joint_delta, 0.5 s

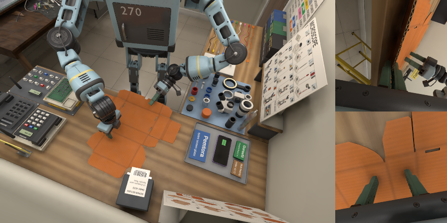R joints 79 10 -95 54 78 -71 -25, 542 -95 815, 0 -1 -100, -95 32 0, 59. L joints 66 40 -118 116 -33 -50 21, 364 71 823, 68 -54 -50, 50 -17 85, 4. Torso joints 509. Base. Camera 907 141 1612, -53 2 -85, -7 100 7

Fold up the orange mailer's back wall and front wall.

R498500498502498502502501 L560505496547617500453502
